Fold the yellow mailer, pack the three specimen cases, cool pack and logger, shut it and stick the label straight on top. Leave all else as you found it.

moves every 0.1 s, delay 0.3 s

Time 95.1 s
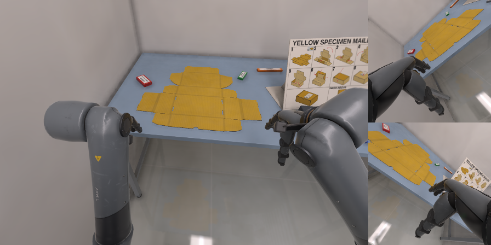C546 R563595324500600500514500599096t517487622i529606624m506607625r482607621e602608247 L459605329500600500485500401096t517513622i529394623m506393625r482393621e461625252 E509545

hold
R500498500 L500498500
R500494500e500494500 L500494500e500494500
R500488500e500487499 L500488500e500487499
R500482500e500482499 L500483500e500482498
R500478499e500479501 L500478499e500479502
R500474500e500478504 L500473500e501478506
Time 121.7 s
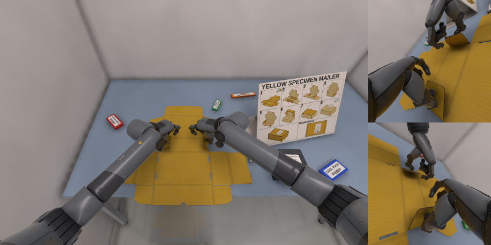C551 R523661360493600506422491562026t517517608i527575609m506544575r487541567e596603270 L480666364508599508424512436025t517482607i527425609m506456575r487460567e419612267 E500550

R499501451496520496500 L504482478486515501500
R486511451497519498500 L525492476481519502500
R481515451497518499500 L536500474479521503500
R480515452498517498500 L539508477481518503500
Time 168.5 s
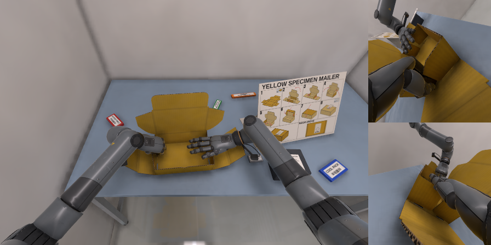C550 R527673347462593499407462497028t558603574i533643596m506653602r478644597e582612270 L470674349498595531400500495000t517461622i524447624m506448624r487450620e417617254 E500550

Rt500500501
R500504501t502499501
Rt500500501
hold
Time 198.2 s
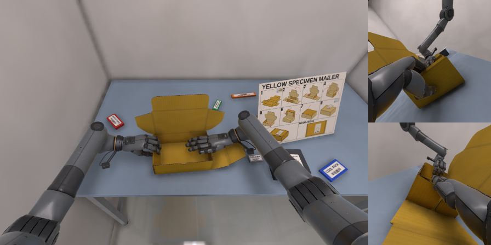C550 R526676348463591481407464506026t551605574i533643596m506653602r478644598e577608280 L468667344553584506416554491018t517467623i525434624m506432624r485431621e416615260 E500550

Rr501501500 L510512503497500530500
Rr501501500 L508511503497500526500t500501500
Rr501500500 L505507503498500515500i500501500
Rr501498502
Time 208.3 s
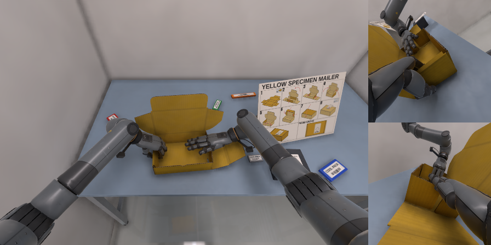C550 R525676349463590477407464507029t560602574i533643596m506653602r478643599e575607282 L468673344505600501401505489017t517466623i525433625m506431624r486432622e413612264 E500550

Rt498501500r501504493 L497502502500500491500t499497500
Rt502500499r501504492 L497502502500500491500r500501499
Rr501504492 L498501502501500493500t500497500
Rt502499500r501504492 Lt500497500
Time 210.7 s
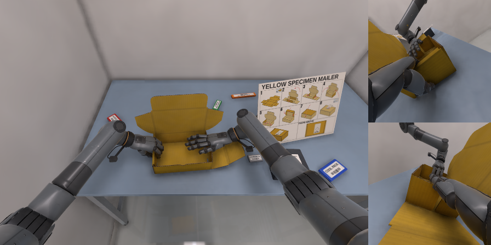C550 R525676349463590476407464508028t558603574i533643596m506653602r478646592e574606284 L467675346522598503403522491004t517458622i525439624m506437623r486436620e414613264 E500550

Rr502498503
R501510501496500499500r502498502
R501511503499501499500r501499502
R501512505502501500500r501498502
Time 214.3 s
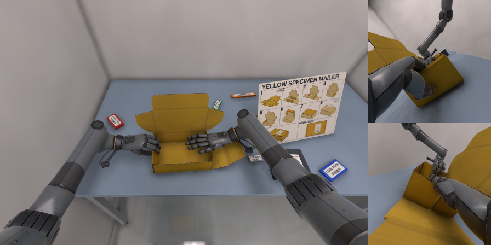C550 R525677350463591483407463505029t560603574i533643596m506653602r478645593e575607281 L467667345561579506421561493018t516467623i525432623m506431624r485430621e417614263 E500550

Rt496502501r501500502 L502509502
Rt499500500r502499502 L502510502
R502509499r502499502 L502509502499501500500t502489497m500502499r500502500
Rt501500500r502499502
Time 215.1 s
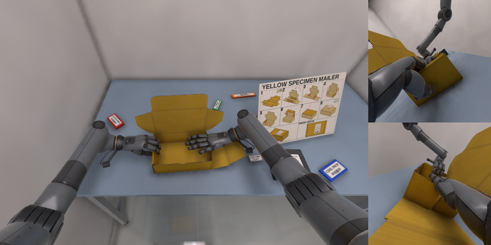C550 R525677351463591483407463505028t557604574i533643596m506653602r478646594e575607282 L467669346561579506421561494016t517464622i526431623m506432623r485431621e418614265 E500550

Rt502499500r502498503 L502508502499500501500t502479492i499515497m500505499r500504499
Rr502498503 L502507503499500502500
Rt502499499r502498502 Lt503479492
Rr502499501 Lm500502499
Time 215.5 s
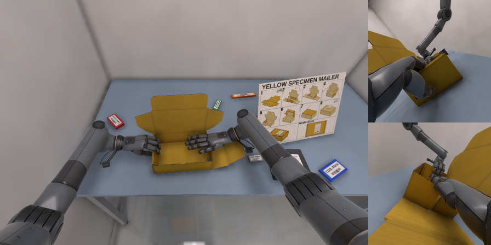C550 R525677351463591482407463505028t557604574i533643596m506653602r478645596e575607283 L467669346560580506420560493014t517464622i526432623m506434623r486432620e418614265 E500550

Rr501500500
Rt501499500r501500500
R501510499t502499500r501500500 L501508502
Rr501500500
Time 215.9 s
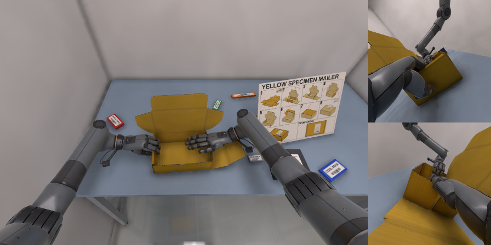C550 R525676351463591482407464505028t556604573i533643596m506653602r478644598e575607283 L467669346558581506419559493013t517463622i525433623m506435622r486433620e418614265 E500550

Rt503499501r501500500
Rr501500500
Rr501500500 L501508502500500499500
Rr501501500
Rr501501500
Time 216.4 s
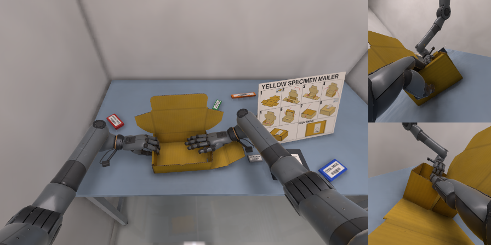C550 R525676351463591482407463505028t558603574i533643596m506653602r478644598e574607283 L467669346558581506419558493012t517463622i525433623m506435622r486433620e418614265 E500550

Rr501500500
Rr502498502 L501510502499501499500t502480492i499511498r500502500
Rr502500500 L501511503499501500500
Rr501502497 L501513503t503479491i499512498m500501500
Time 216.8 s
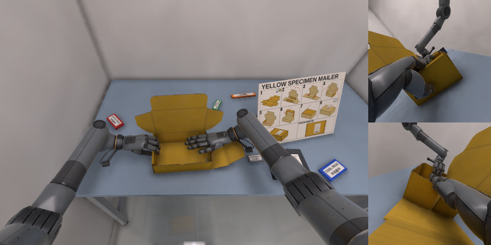C550 R525676351463591482407463505029t558603574i533643596m506653602r478645597e574607283 L467669346558581506419558493012t517463622i525433623m506435622r486433620e418614265 E500550

Rr501503496 L501514502
R502510499t501500500r501503496
Rr501503495 L502513502499500499500
Rr501503495
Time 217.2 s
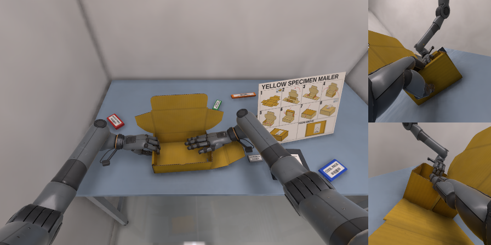C550 R525676351463591482407464505028t558603574i533643596m506653602r478642600e574607284 L467670347557582505418557494012t517462621i526431623m506435623r486434620e418613266 E500550

R503510500r501503494
Rt501500500r501503494
Rr501502494
Rt499500500r501502494 L502512502499500499500
Rr501501496 L502510502499500501500
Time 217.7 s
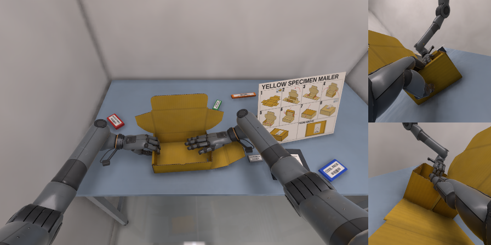C550 R525677351463591482407463505029t560603574i533643596m506653602r478644598e574607283 L467670347557582505418557494012t517461621i526431623m506435623r486434620e418613266 E500550

Rr501501496 L502509502499500503500
Rr501501498 L502509502499500506500
Rt500500501r501500499 L502509502499500506500
R500509499r502500501 L501510502499500504500
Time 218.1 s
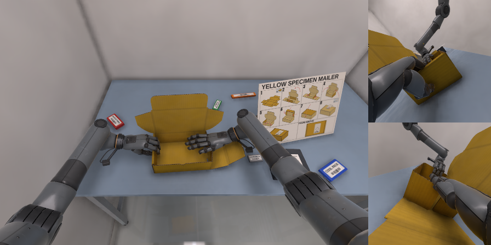C550 R526677351463591482407463505028t557603574i533643596m506653602r478646592e575607283 L466669346554584505416554493011t517461621i525432623m506435623r486434620e417613265 E500550

Rt501500500r502500502
Rr502500503
Rt502499500r502499503
Rt501500500r502499502 L501509502
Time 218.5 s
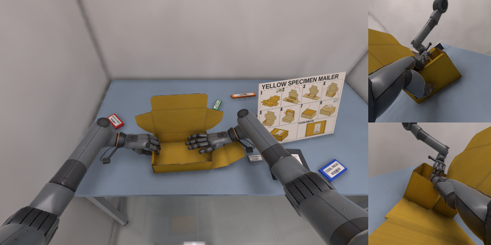C550 R525677351463591482407463505028t557603574i533643596m506653602r478646592e575607283 L466670346548588504413548493009t517460621i525435623m506435623r486434620e416613264 E500550

Rr502499502
Rr502499502
Rr502499502
Rr502499502 L501510502500500499500
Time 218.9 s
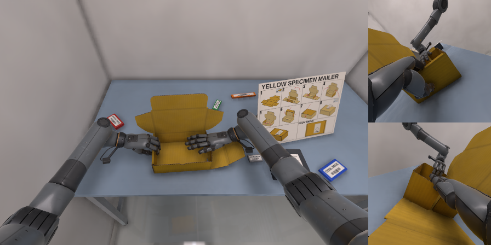C550 R525677351463591482407463505028t559603574i533643596m506653602r478646594e575607283 L466670346548588504413548493009t517460621i525435623m506435623r486434620e416613264 E500550

Rr502498503 L501512502500500498500
Rr502498503 L501513502500500498500
Rr502499502 L501515502499500498500
Rr502500501 L501515501499500497500
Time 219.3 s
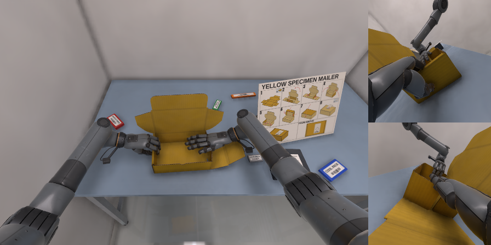C550 R525677351463591482407463505028t558603574i533643596m506653602r478644596e574607283 L466670347549587505413549493009t517460621i525435623m506435623r486434620e416613264 E500550

Rr502500501 L502515501
R502509500r502500500
Rr502497503
Rt500499501r502500500
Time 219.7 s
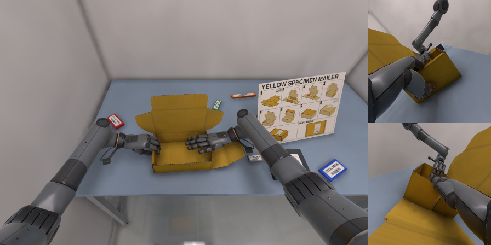C550 R525677351463591482407463505028t558603574i533643596m506653602r478644598e574607283 L467670347551586505414551493010t517460621i525432623m506435623r486434620e417613265 E500550

Rr501502497
Rr501504495
R502510499t501500500r501503496
Rt501500500r501503495
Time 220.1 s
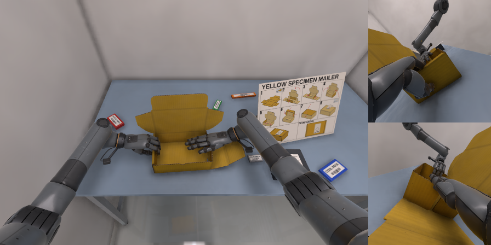C550 R525676351463591482407463505028t557603575i533643596m506653602r478641601e574607283 L467670347551586505414551493010t517460621i525432623m506435623r486434620e417613265 E500550

Rt502500499r501503495 L502514502t501488495i499508498
Rr501503494 L502512502t500497499i500502500m500501500r500501500
Rr501503494 L503509502500501500500t500501500i500499500m500499500r500499500
Rr501503494 L503505502499501501500t500502500i500499500m500498500r500498500
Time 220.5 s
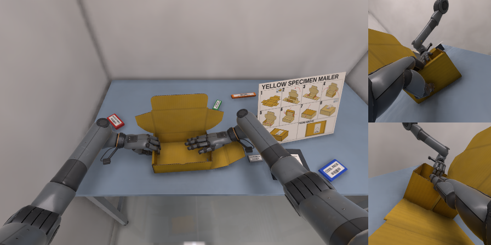C550 R525677351463591482407463505028t558603574i533643596m506653602r478642600e574607283 L467670347551586505414551493010t517460621i525432623m506435623r486434620e417613265 E500550

Rr501503494 L504503502499500503500t500501500
Rr501502494 L504500502499500506500i500501500
Rr501503493 L504499502499500509500
Rr501501495 L504499502499500511500
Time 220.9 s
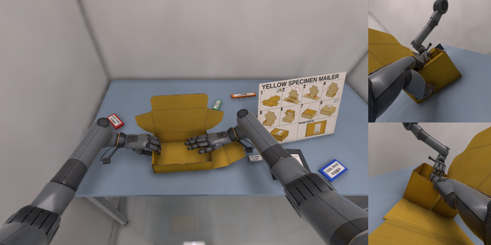C550 R525676350463591483407463505028t558603574i533643596m506653602r478644598e575607282 L467670346549587504413549493016t518463621i526430623m506432623r485432621e417613264 E500550

Rr502501497 L504499502500499510500t500496499i500502500m500502499r500501500
Rr502501498 Li500503500
Rr502501499 Lt500494499i500504500
Rt500499501r502500500 Li500504500
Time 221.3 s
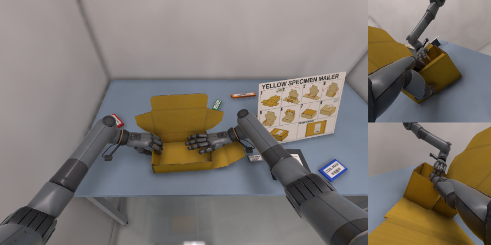C550 R525677350463591483407463505028t558603574i533643596m506653602r478646591e575607282 L468669346535594503407535493017t518465622i526432623m506432623r485432621e414613263 E500550

Rr502500501 Lt500493498i500504500
R501509498r502500502
Rr502499503 Lt500493497i500503499m500501500r500501500
Rr502499503 Lt500493497i500503499m500500501
